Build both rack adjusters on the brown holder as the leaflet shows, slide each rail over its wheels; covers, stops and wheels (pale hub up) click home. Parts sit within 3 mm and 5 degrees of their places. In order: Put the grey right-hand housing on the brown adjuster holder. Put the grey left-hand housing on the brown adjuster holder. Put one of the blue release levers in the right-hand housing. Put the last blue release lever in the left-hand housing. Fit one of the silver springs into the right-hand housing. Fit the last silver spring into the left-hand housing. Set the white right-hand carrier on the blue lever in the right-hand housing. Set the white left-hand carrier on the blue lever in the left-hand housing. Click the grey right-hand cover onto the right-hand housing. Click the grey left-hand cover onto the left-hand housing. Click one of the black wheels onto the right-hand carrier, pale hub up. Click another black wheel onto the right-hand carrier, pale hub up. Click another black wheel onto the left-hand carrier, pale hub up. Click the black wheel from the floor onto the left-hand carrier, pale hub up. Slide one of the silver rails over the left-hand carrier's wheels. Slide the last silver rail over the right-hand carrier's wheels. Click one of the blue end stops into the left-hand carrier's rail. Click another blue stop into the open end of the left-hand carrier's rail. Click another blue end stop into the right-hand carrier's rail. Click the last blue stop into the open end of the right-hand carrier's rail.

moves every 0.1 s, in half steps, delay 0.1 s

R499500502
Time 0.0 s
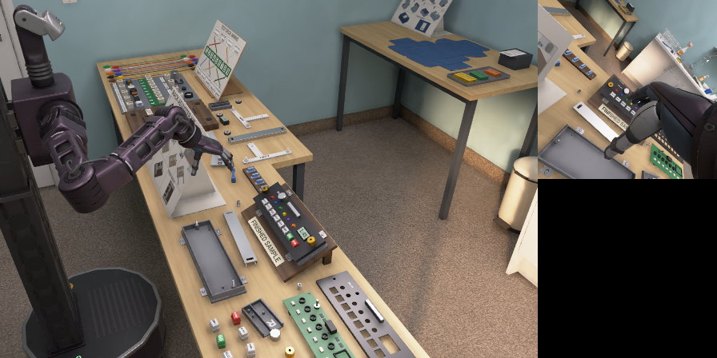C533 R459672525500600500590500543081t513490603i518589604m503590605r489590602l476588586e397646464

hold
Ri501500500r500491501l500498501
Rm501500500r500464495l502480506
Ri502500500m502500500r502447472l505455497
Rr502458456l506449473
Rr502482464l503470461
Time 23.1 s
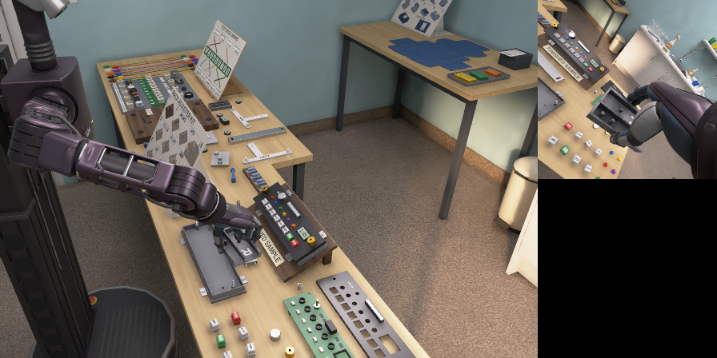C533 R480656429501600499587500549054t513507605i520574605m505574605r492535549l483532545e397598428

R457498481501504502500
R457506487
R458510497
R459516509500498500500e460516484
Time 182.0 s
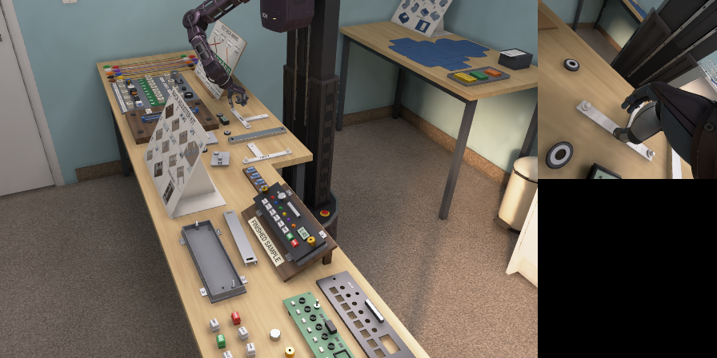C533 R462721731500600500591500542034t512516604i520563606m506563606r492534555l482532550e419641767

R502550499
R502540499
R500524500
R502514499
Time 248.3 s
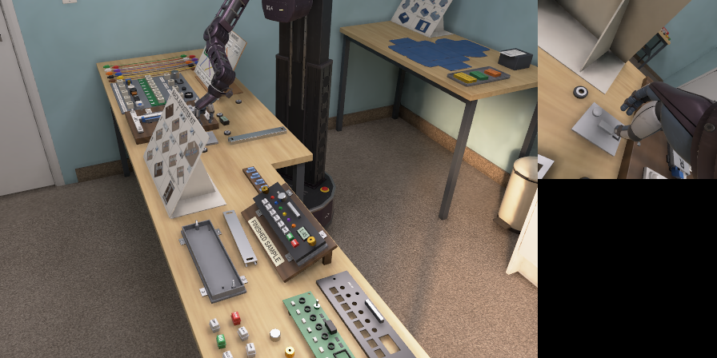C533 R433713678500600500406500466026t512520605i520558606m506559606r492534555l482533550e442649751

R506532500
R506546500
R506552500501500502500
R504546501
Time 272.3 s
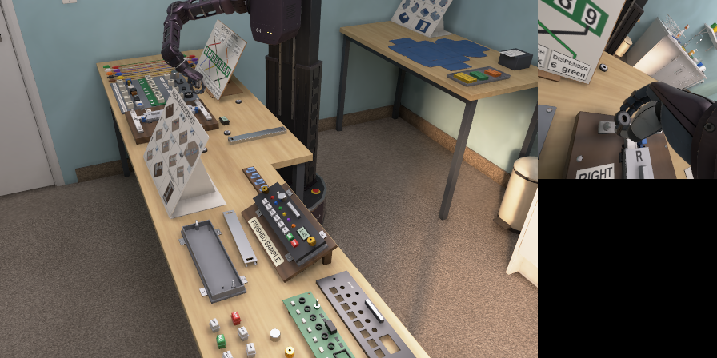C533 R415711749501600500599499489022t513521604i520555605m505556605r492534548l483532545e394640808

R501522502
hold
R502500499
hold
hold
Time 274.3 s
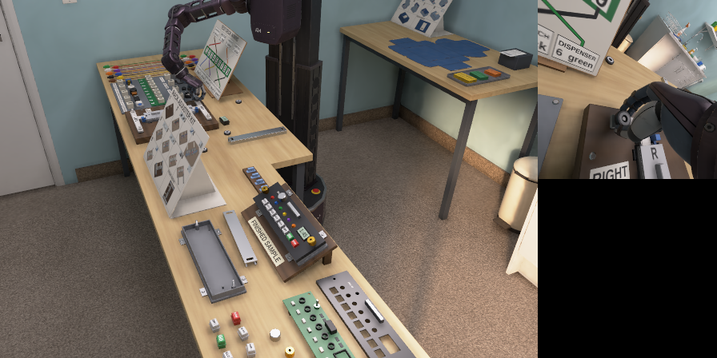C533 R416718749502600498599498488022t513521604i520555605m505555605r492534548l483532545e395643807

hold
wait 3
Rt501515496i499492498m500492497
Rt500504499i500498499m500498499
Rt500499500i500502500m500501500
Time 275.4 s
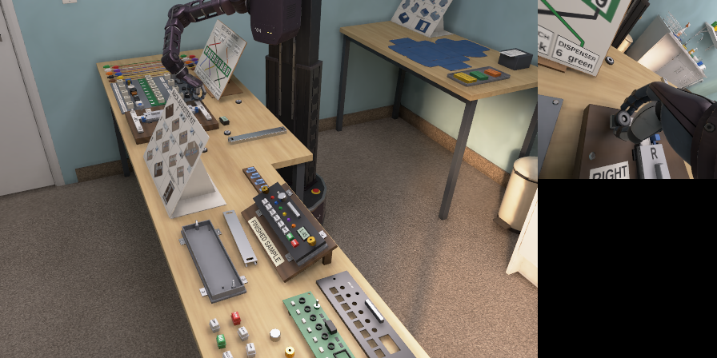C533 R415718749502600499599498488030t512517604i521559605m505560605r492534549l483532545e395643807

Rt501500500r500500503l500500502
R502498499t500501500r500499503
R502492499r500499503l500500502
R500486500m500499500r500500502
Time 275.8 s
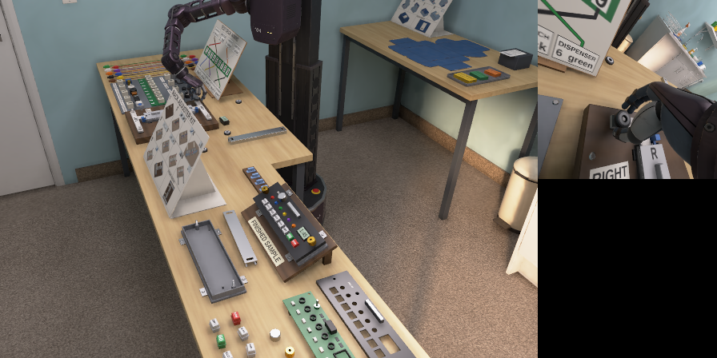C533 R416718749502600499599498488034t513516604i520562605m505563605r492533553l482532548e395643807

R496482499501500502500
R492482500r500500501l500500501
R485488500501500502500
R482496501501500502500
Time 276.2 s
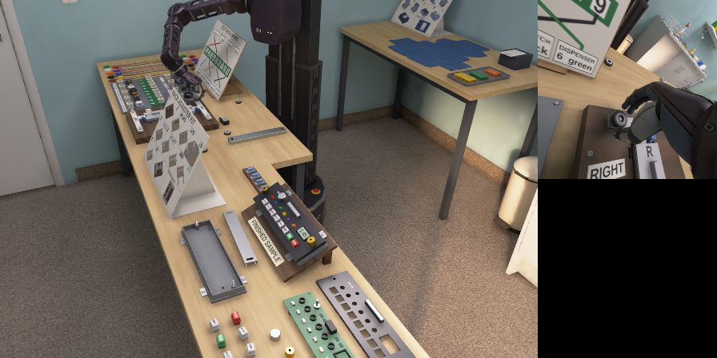C533 R414715749501600499599499488033t512517604i520562605m505562605r492533555l482532550e395642808

R482502501502500501500
R490504501502500501500
R496502499
hold
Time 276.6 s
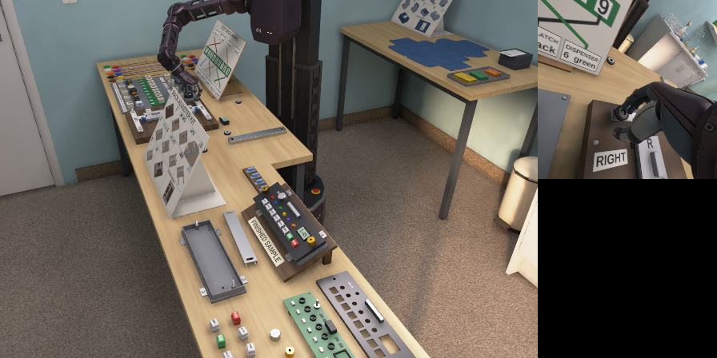C533 R411715750500600500599500488033t512517604i520562605m505562605r492533555l482532550e394642807

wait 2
R502502499
R502506499
R500510500
R500510500
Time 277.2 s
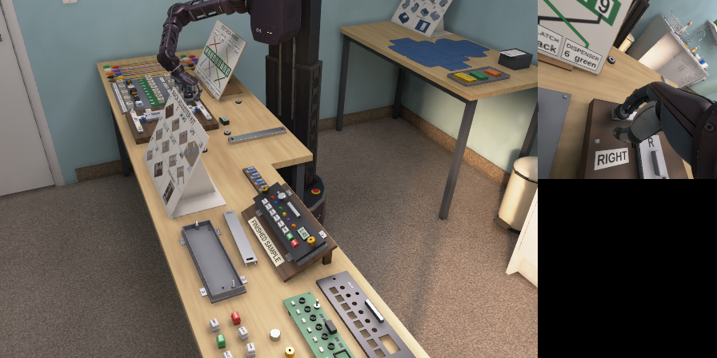C533 R411716750500600500599500488033t512517604i520562605m505562605r492533555l482532550e395642807

R498514501
R498518499m500501501
R496520499i501500501
R499500498500500500500
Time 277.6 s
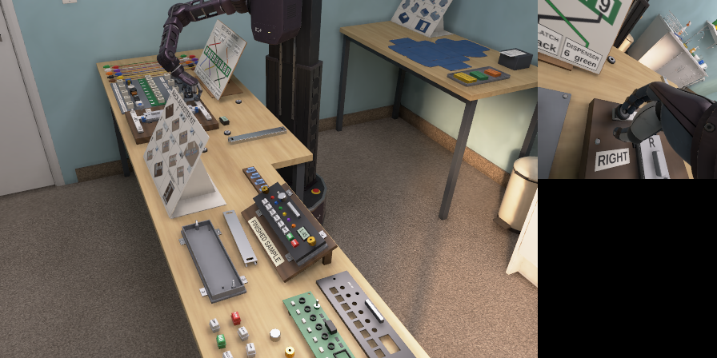C533 R411716750501600500599499488032t512517604i520562604m505561604r492533555l482532550e395642807

R499500498501500502500m500502501
Ri500501501
hold
Ri499500500
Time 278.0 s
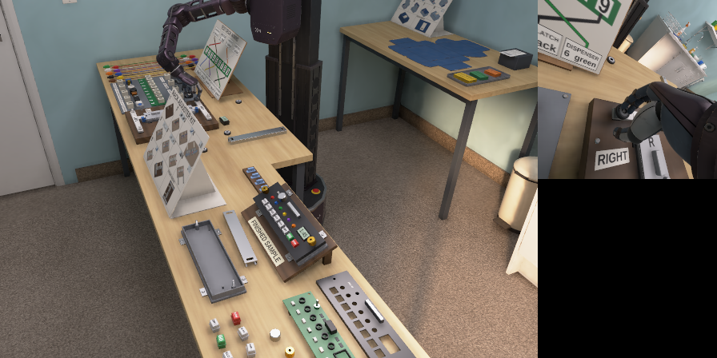C533 R410716749501600500599499488033t512517604i521562606m505562605r492533555l482532550e395642807

hold
Rt500498500i499502500m500501500
R502500499
R502494499t500499500
R502482499501500502500i500502500
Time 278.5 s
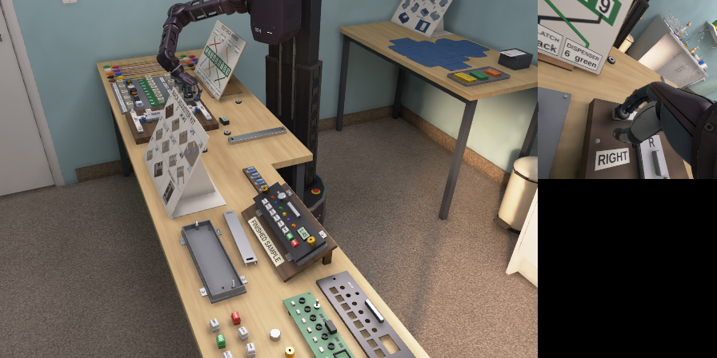C533 R410716750500600500599500489036t512515604i519563606m505564605r492533555l482532550e395642807

R502468499
R502462499i501500500
R502462499
R502468499
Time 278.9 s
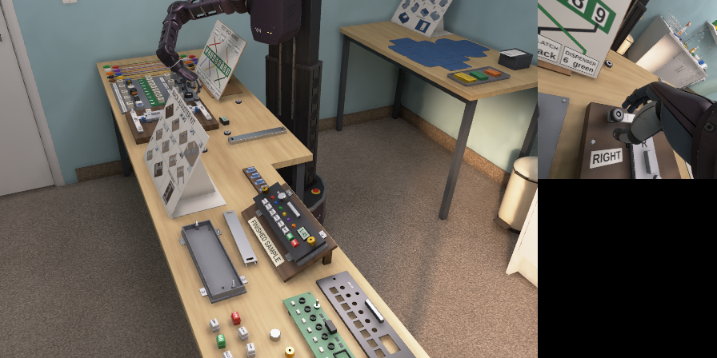C533 R410709750500600500599500488036t512515604i520564606m505564605r492533555l482532550e394640809

R502476499
R502486499
R502494499
R502498499
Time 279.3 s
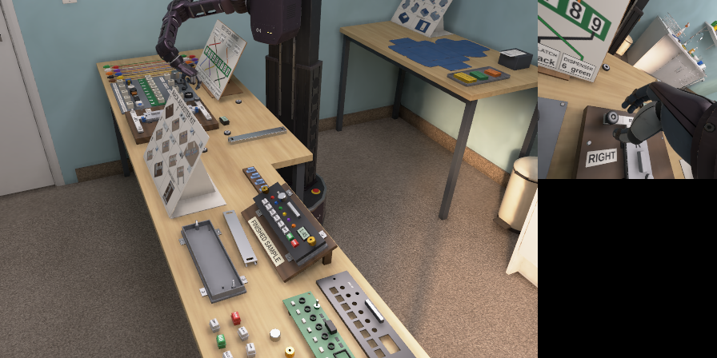C533 R410705750500600500599500488036t512515604i520564606m505564605r492533555l482532550e394638810

hold
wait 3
R515500481t500497500i500502500m500503500
R532500460
R548502435m500502500
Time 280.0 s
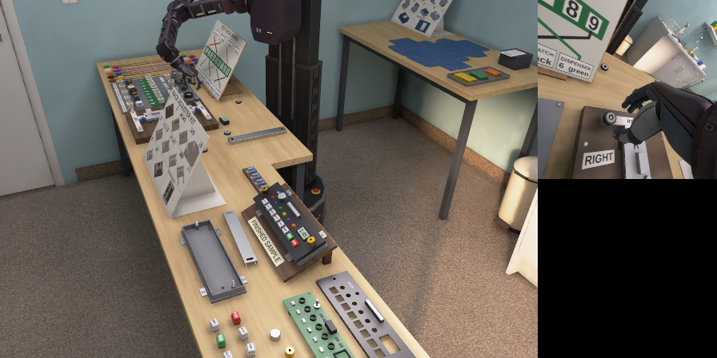C533 R412705747500600500599500489039t512514604i520565606m505565605r492533555l482532550e394638809

R558502419
R568504408e499524415
R574504402
R577502397
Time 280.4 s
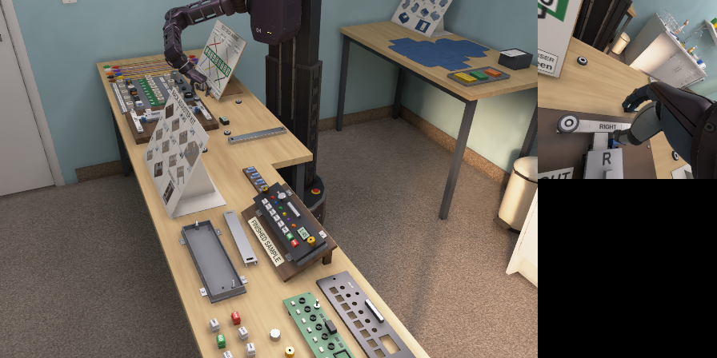C533 R427706727500600500599500489041t512512604i520566606m505566605r492533555l482532550e394645789

R576502400
R576502400499500502500
R576504400
R573504405e541512401
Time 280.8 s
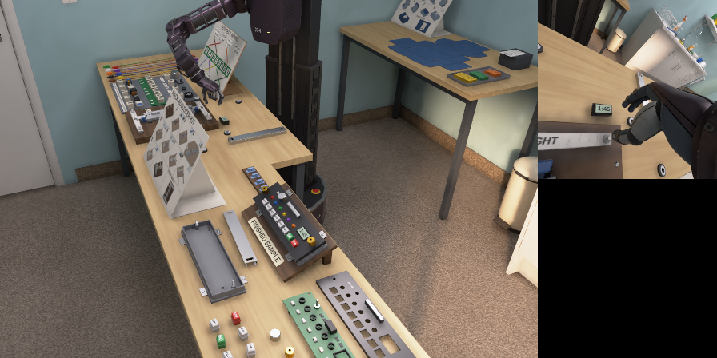C533 R440707709499600501599501489041t512512604i520566606m505566605r492533555l482532550e398650773

R568506410e545508409
R553520431e543512432
R535534455
R517540479
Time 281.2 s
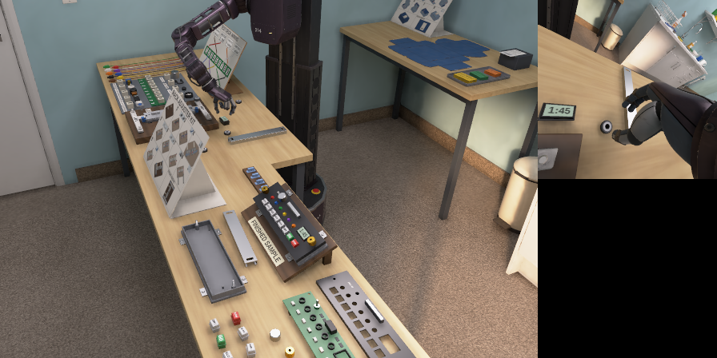C533 R453711691499600501599501489041t512512604i520566606m505566605r492533555l482532550e409653752

R507536494
R502522501
R501508502
hold
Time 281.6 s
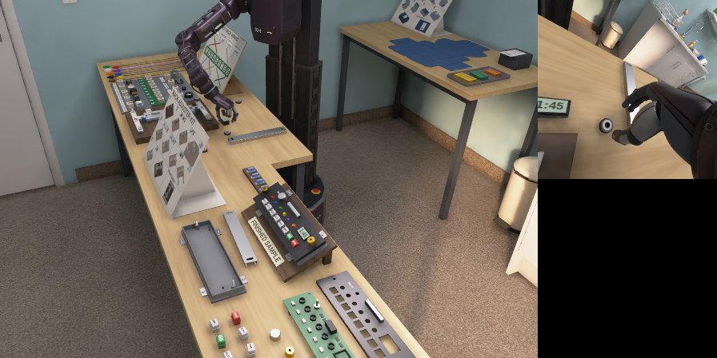C533 R454716690499600500599501489041t512512604i520566606m505566605r492533555l482532550e411656751

hold
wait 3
R504514501
R504530501499500498500
R502546501
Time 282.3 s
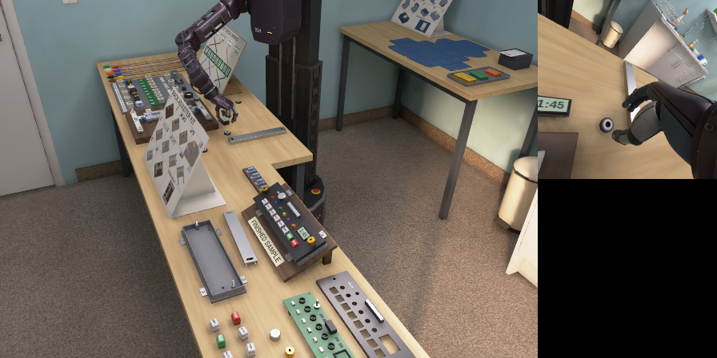C533 R454718690499600500599501489041t512512604i520566606m505566605r492533555l482532550e412658751

R502552501
R502546501
R502536499
R502524499
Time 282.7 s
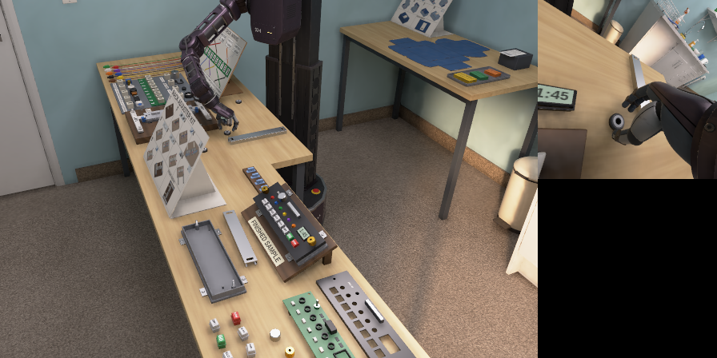C533 R454728691500600500599500489041t512512604i520566606m505566605r492533555l482532550e416663751

R504514501
R502504499
hold
R502500499
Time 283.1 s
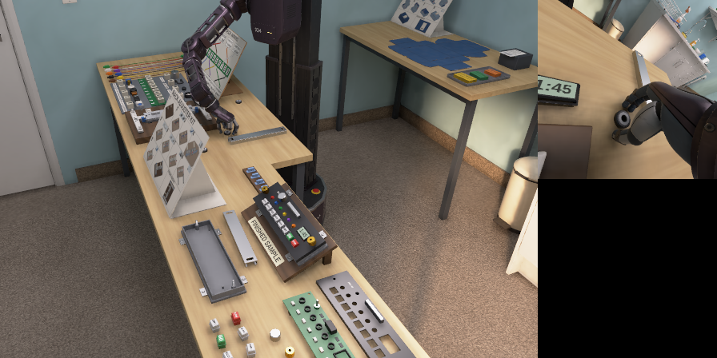C533 R454731691500600500599500489041t512512604i520566606m505566605r492533555l482532550e417664750

hold
Rt500506500i499494500m500495500
hold
Ri500494500m500495500
Rt500504500i500493500m500495500
Rt500504500i500493500m500495500
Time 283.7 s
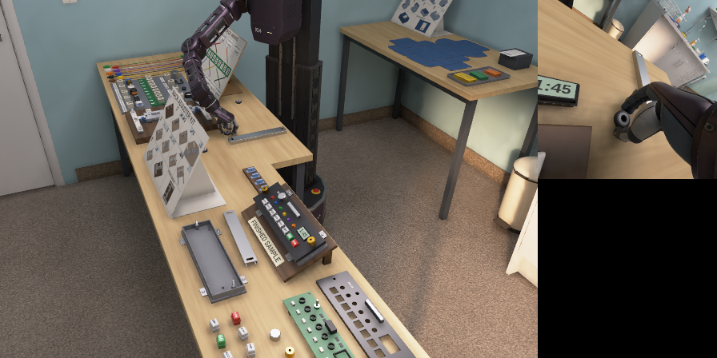C533 R454731690500600500599500489030t512518604i520560606m505561605r492533555l482532550e417664750

Rt500504500i500493499m500495500
Rt500499500i500497499m500495500
Rt501504499i500495499m500498499
Rt502514497i499492498m500495498r499501499l500501499
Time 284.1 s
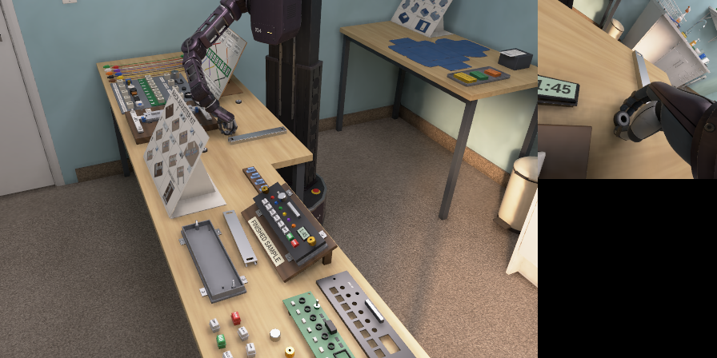C533 R454731690500600500599500489025t512518605i520556606m505556606r492533555l482532550e417664750

Rt502524493i498489497m500492496r500500498l501500498
Rt502525492i498487496m500490496r500500497l501500498
Rt502524492i498486496l501500498
Rm499489496r500500498l500500498
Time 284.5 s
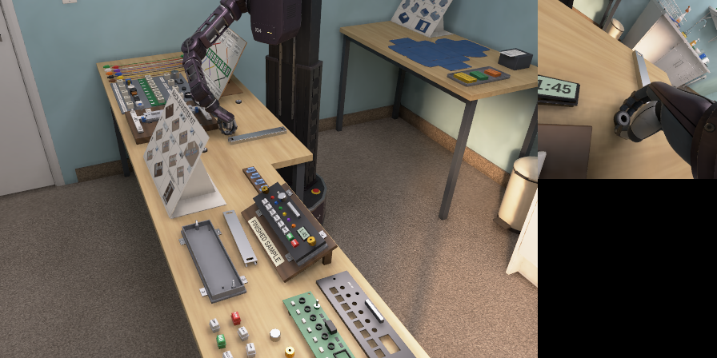C533 R454731691500600500599500489022t512521604i521555606m505556605r492533553l483532548e417664750

Rt503524492r500500498l500500498
Rr500500498l500500498
hold
Rr500500498l500501498
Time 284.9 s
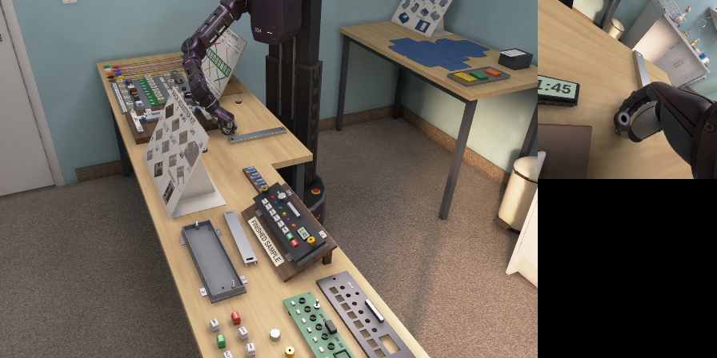C533 R454731690500600500599500489022t512521604i521555606m504555605r492533550l482533545e417664750

Rl501499500
Ri497488496l501499501
hold
hold
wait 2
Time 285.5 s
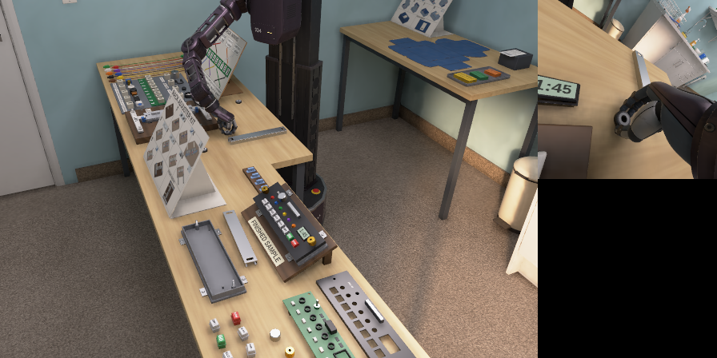C533 R454731691500600500599500489022t512521604i520555606m504555605r492533549l483532545e417664750

hold
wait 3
R502478499
R501452502
R495422505500504500500e460458513
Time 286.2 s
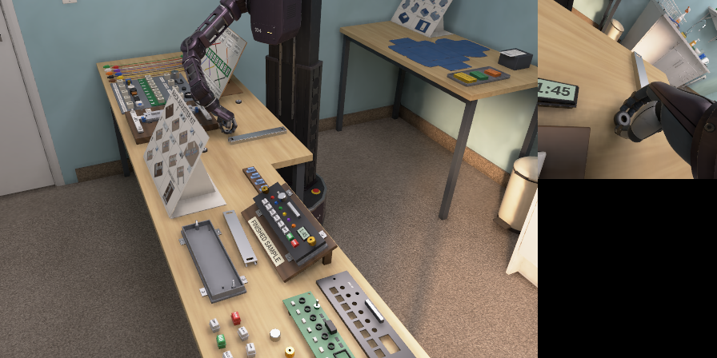C533 R454726690500600500599500489022t512521604i520555606m504555605r492533549l483532545e415662751

R487408514500512500500e449450525
R465416532500528500500
R444436551500542500500
R432462563502548499500
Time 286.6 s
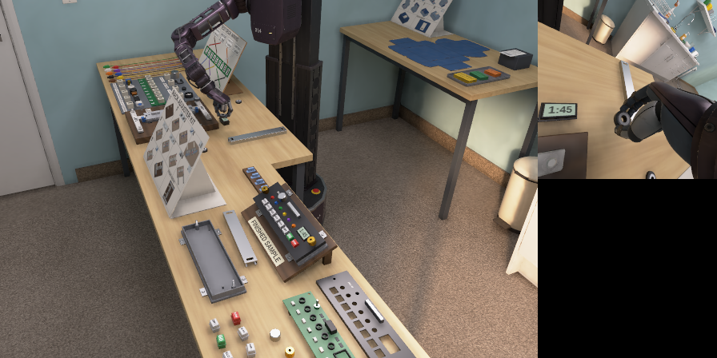C533 R446709697499600499596501470022t512521604i520555606m504555605r492533549l483532545e402652762

R434488562502548499500
R444508551500542500500
R455520540500534500500
R473530524500520500500
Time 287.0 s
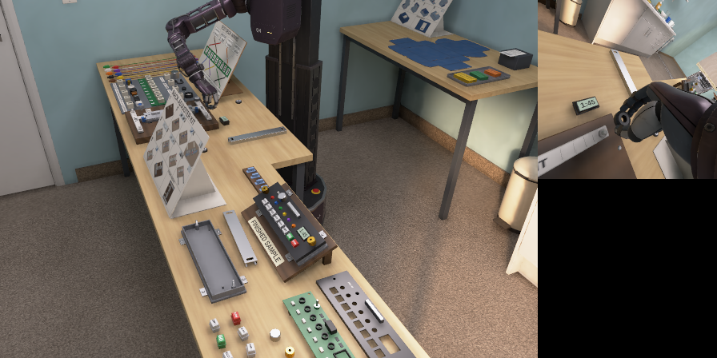C533 R434709708499600499582500443022t512521604i520555606m504555605r492533549l483532545e396650781

R490534509
R501522502
R502508499
hold
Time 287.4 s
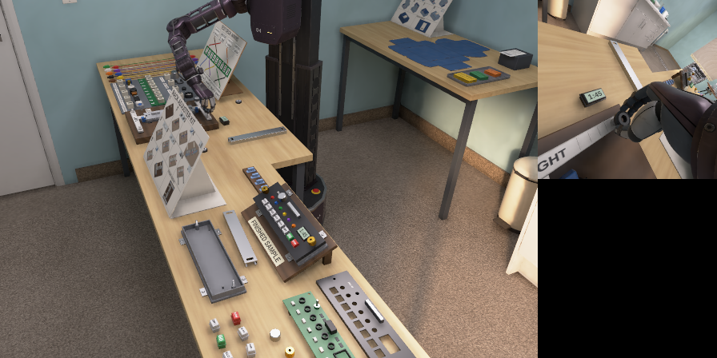C533 R432714709499600500580500440022t512521604i520555606m504555605r492533549l483532545e397652782

hold
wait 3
R502500499502502499500
R504504499503502497500
R504508499
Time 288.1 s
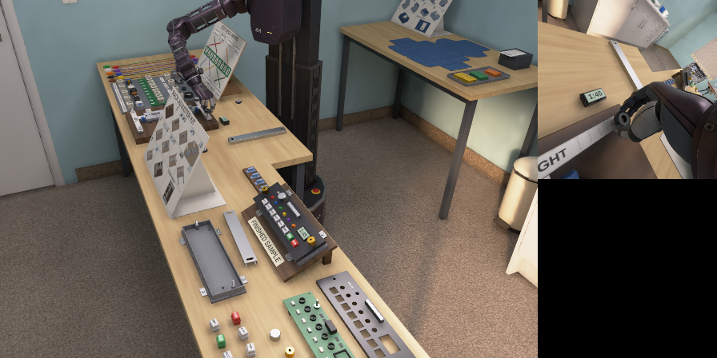C533 R433714709500600501580500440022t512521604i520555606m504555605r492533549l483532545e397652782

R504510499e500498494
R502510499502500499500
R500508500
R502508499
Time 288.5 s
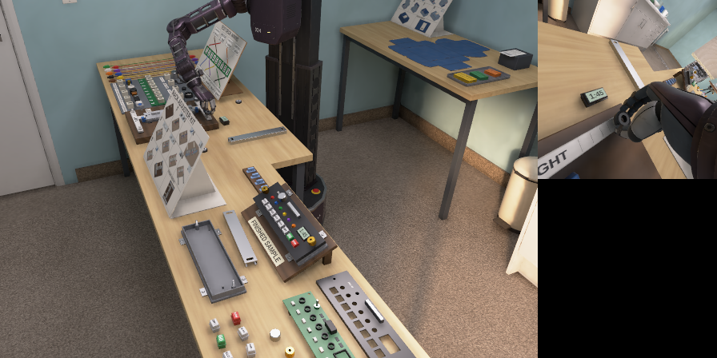C533 R433717709501600502580500440022t512521604i520555606m504555605r492533549l483532545e397652781

R502510499
R502510499
R502510501
R502508501
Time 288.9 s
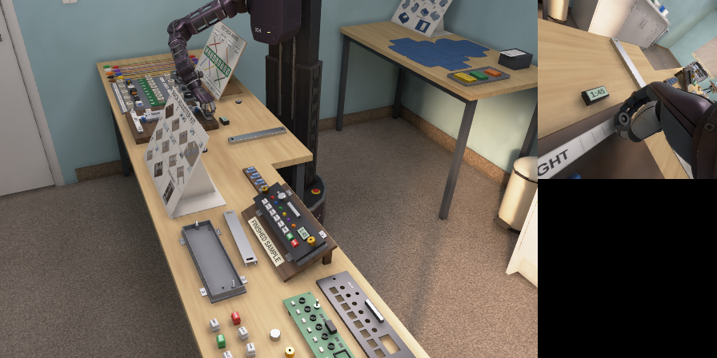C533 R433718709501600502580500440022t512521604i520555606m504555605r492533549l483532545e398653781

R502498499
R502498499
hold
hold
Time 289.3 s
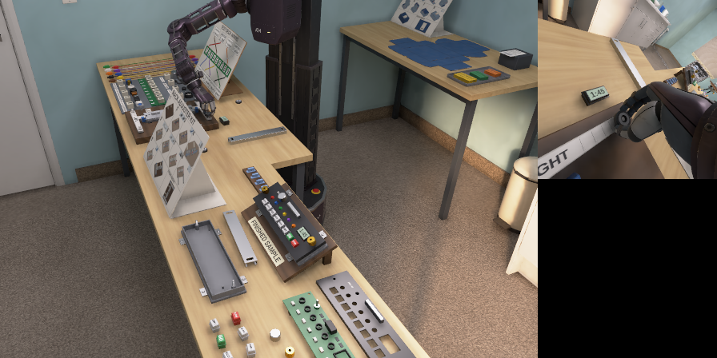C533 R433718709501600502580500440022t512521604i520555606m504555605r492533549l483532545e398653781

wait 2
Rt502517495i499491497m500493497
R502500501t500505499i500497499m500498499
Rt500499500i500501500m500501500
Rt500497500i500503500m500503500
Rt500495500i499506500m500505500
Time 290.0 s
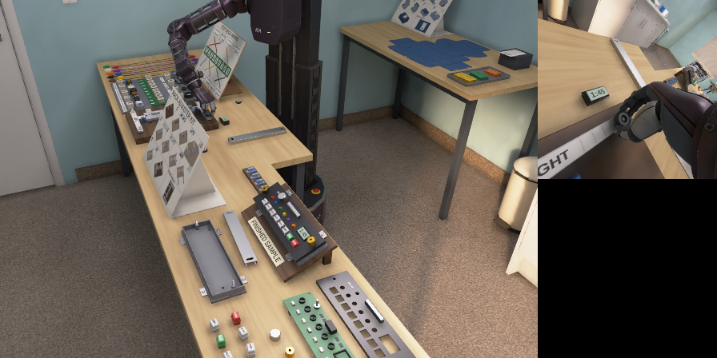C533 R433718709501600502580500440024t512519604i520556606m504556605r492533549l483532545e398653781

Ri499507500m501506500r500500503l500500501
Rt500498500i500504500m501504500l500501503
Rt500501500i500501500
R502498499r499501503l500500502
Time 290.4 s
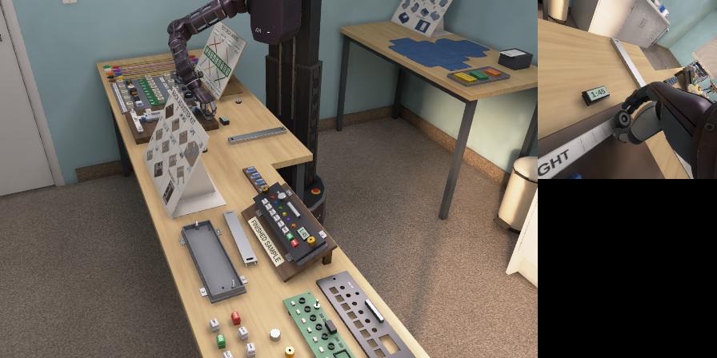C533 R433718709501600502580500440035t512515604i520563606m505562605r492533551l483532547e398653781

R502494499
R502488499r500501503l500500501
R499482502r500500502l500500501
R493480506498500501500
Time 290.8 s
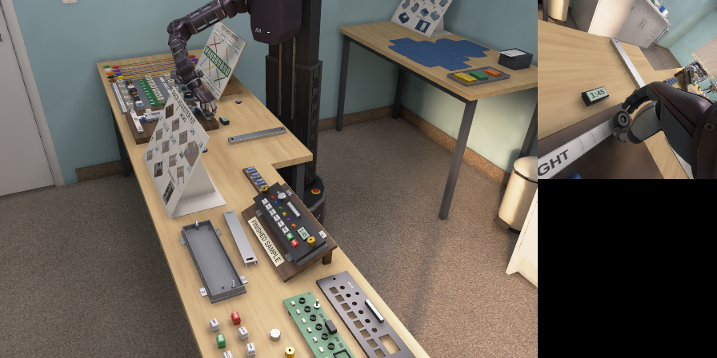C533 R433717709501600502580500440034t512516604i520563606m505562605r492534554l482532549e397653781

R489486511l500500501
R487496514497500503500
R487502512
R492504508
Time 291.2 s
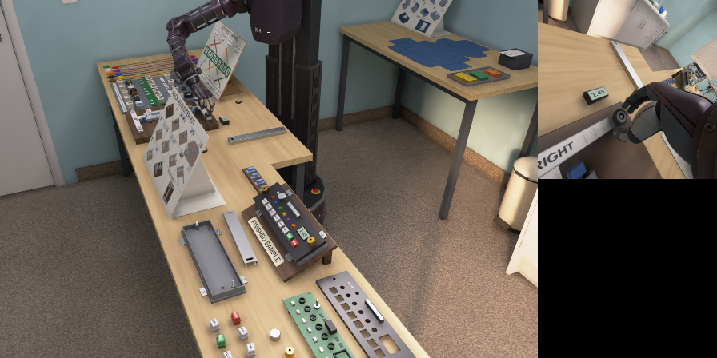C533 R430715711500600500580500440034t512516604i520563606m505562605r492534555l482532550e396651785

hold
R500502500
hold
hold
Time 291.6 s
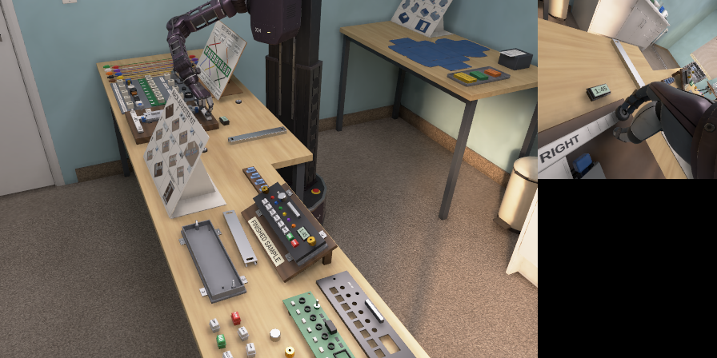C533 R429715712500600500580500440034t512516604i520563606m505562605r492534555l482532550e396651785

hold
R502504501
R502508501
R500510500
R501512502
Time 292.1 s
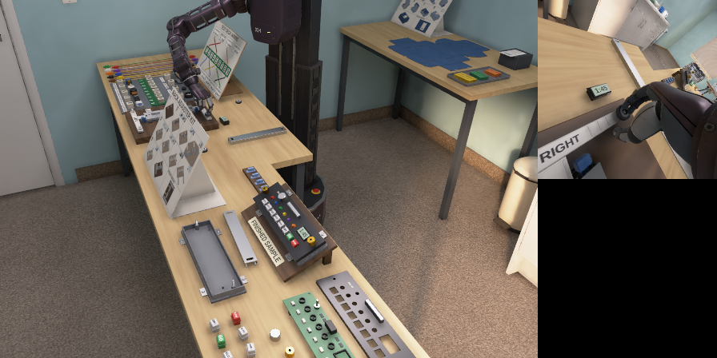C533 R429716712500600500580500440034t512516604i520562606m505562605r492534555l482532550e396651785

R499516502i501499500
R499520502m500500501
R497522503
R497524505
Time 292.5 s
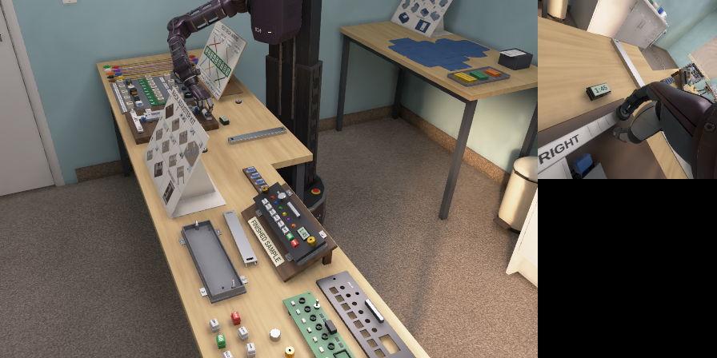C533 R429716712501600498580498440033t512516604i520562605m505562604r492534555l482532550e397652786

R500500500502500501500
hold
Rm500501501
hold
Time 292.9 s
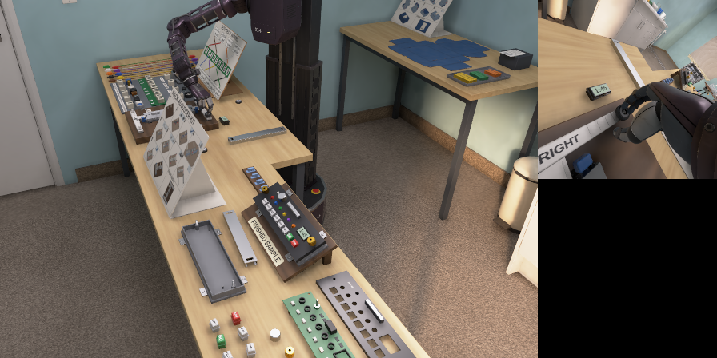C533 R429716712501600499580498440033t512516604i521562605m505562605r492534555l482532550e396652786

Ri499500500
hold
R501500502t500499500i499502500m500502500
R501496502502500501500i499503500m500503500
R502486501
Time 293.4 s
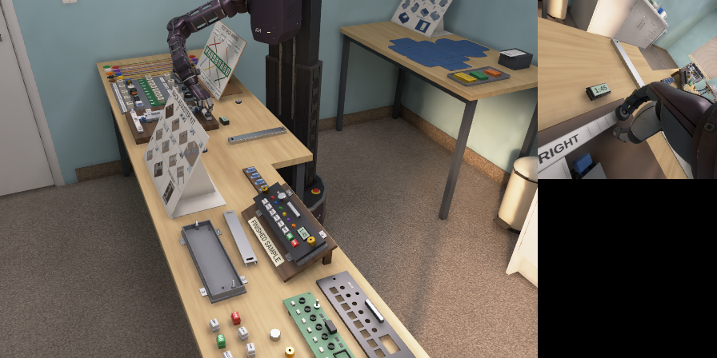C533 R429716712501600499580499440034t512516604i520563605m505563605r492534555l482532550e396651786

R504472499501500502500i500501500m500501500
R502464499i501499500m500499500
R502462499i501499500
R504464499
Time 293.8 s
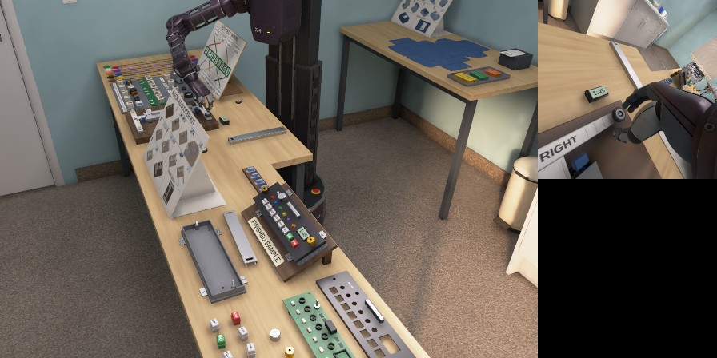C533 R429710712500600500580500439036t512516604i520564605m505564605r492534555l482532550e395649786

R504472501
R502482499
hold
R502498499
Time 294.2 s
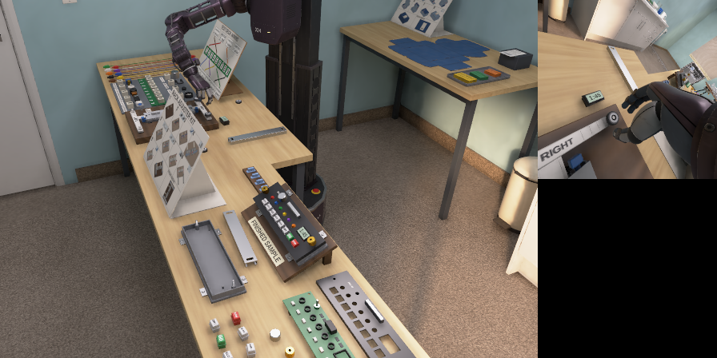C533 R429705712500600500580500440036t512516604i520564605m505564605r492534555l482532550e394647787

hold
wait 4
R504500484500508500500t500497500i500503500m500503500
R509500466500520500500
R512502447500532500500i500502500m500502500
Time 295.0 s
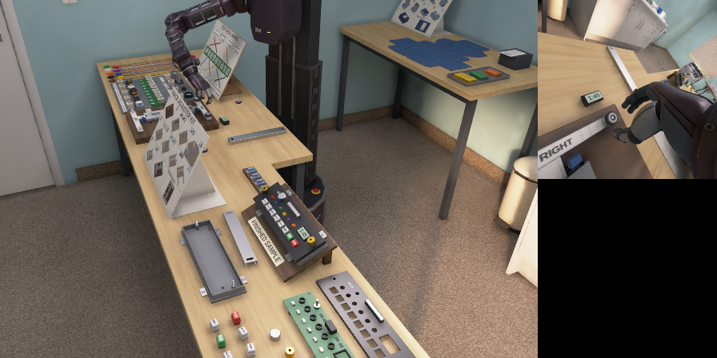C533 R429705710500600500577500436038t512514604i520565605m505565605r492534555l482532550e395647785

R514502432501540502500
R517502420499546502500
R518502414499550502500
R519502414498550501500
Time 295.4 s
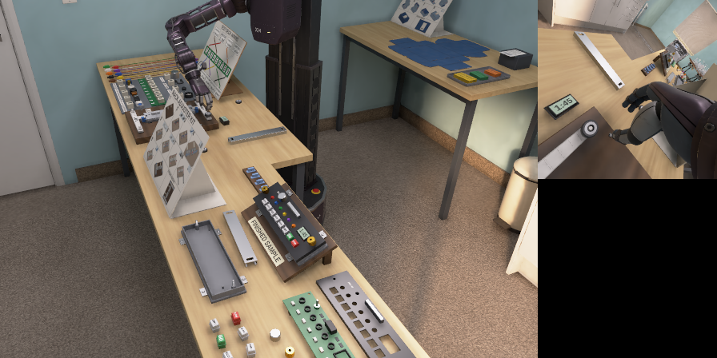C533 R432706696499600501555501417041t512513604i520566605m505566605r492534555l482532550e398651774

R517502412498552501500
R517504412499552502500
R518504414499552502500e544520427
R519504418499550502500
